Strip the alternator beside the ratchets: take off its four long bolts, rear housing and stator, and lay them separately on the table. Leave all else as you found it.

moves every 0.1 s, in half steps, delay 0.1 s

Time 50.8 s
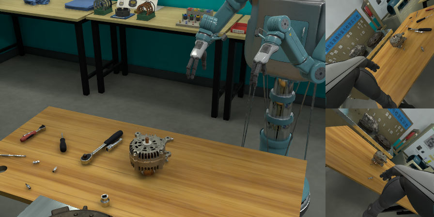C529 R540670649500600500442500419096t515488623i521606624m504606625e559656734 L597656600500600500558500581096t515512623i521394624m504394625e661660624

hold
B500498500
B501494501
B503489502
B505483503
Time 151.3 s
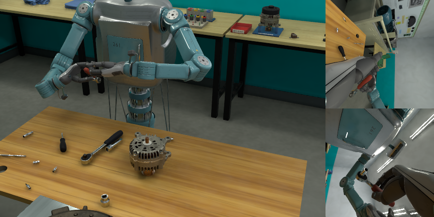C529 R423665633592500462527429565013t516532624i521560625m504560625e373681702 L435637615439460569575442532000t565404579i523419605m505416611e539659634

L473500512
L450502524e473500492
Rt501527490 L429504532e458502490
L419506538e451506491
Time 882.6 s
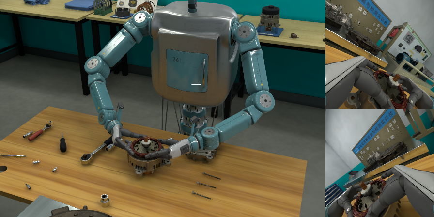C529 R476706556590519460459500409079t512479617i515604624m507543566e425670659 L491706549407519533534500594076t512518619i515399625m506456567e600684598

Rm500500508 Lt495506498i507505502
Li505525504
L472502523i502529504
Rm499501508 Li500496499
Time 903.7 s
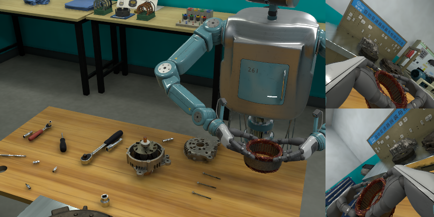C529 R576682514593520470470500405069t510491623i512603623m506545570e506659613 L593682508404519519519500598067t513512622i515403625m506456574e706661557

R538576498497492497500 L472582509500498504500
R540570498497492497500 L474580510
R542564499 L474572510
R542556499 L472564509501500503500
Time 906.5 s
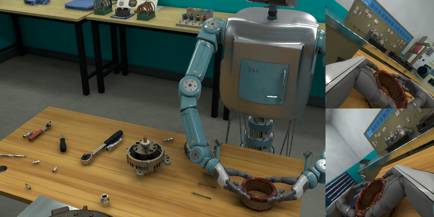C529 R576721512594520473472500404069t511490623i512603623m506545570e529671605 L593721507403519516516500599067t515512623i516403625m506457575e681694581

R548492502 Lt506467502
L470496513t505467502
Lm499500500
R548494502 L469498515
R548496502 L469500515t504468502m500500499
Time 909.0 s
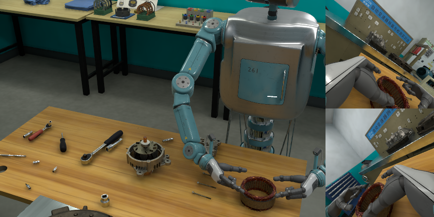C529 R570716515595518475475500403073t515487623i515606623m506544574e521669607 L600717506403518516516500599055t515502625i516408628m506456574e686693581

R490450502 L508448497t500509498
R491434509 L513434501t500506499
R494424519 L519424511i500498499e572456477
R499420532 L525422527
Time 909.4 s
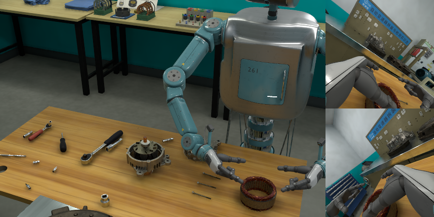C529 R568705517595518475474500403073t515487623i515606623m506544574e513663610 L602706506403518516516500599071t515512623i516395624m506456574e694689579

R506424549 L529426544
R514430566 L534430561
R521436580 L537434574
R525436586 L539436579
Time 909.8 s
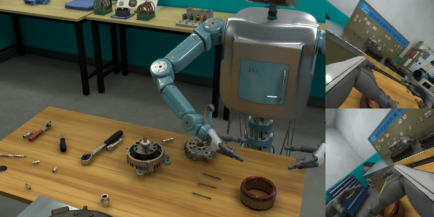C529 R570689528595518474474500403073t515487623i515606623m506544574e500659621 L609690516403518516516500599070t515512623i516398625m506456574e713675576

R527436587 L540436582
R525442581 L536440575
R521448571 L531448567e547432523
R516460553 L522460549
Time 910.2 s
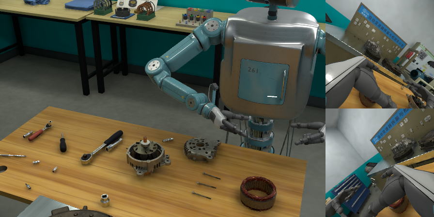C529 R575677545595518474474500403073t515487623i515606623m506544574e495665639 L617678532403518515516499599070t515512623i516398625m506456574e729654577

R512472536 L513474534
R508484521 L507484519
hold
hold
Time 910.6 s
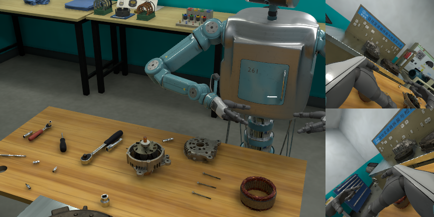C529 R577671552595518475474500403073t515487623i515606623m506544574e495668646 L620673539403518516516500599070t515512623i516398625m506456574e734645580

hold
hold
hold
hold
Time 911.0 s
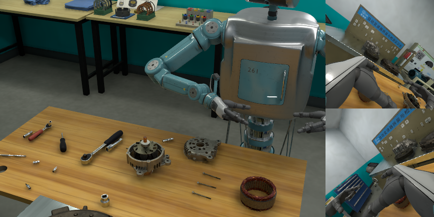C529 R577671552595518475475500403073t515487623i515606623m506544574e495668646 L620673539403518516516500599070t515512623i516398625m506456574e734645580

hold
hold
hold
hold
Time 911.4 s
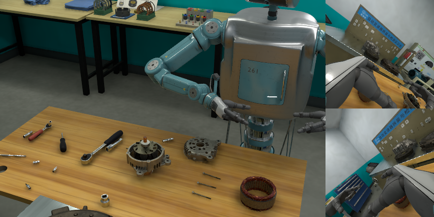C529 R577671552595518475475500403073t515487623i515606623m506544574e495668646 L620673539403518516516500599070t515512623i516398625m506456574e734645580

hold
hold
hold
hold
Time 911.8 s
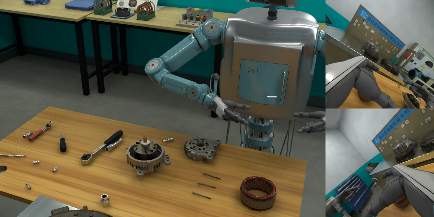C529 R577671552595518475475500403073t515487623i515606623m506544574e495668646 L620673539403518516516500599070t515512623i516398625m506456574e734645580

done
